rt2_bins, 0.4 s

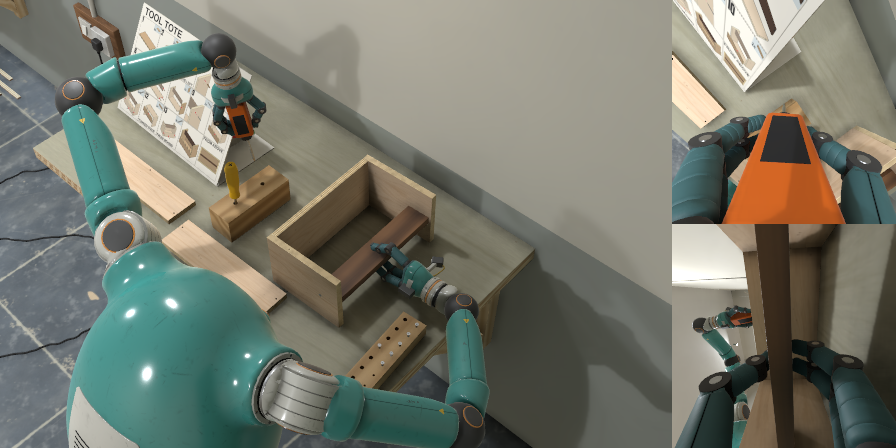R 512 -9 77, -1 100 1, 0 1 -100, 11, tips 0 -15 144, 12 13 146, -12 13 146. L 500 387 224, 15 1 -99, 77 -63 11, 35, tips 0 26 145, 12 -26 146, -12 -26 146. Base. Camera -421 -826 1605, 46 46 -76, 68 -73 -3

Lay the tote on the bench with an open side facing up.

0 127 128 125 128 128 128 255 128 128 128 128 128 128 128 128 128 128 128 128 128 128 128 215 128 128 128 128 128 128 128 128 128 128 128 128
